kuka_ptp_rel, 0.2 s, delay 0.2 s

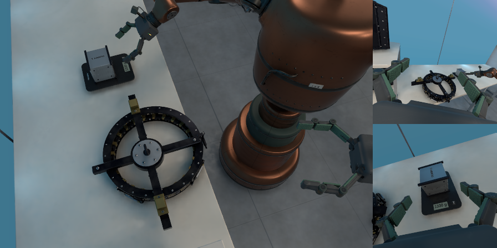R joints -40 37 59 126 -136 63 23, 284 -714 130, 59 -57 -57, -69 -72 0, 138. L joints 46 39 -5 102 -80 58 -33, 585 45 440, 33 -94 -7, -94 -33 -5, 138. Torso joints 404. Camera 933 -60 1035, -43 -23 -87, -46 89 0

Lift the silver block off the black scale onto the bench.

R: PTP_REL {A1 3.82, A2 1.31, A3 -3.54, A4 -5.92, A5 -2.24, A6 -2.66, A7 -1.37}
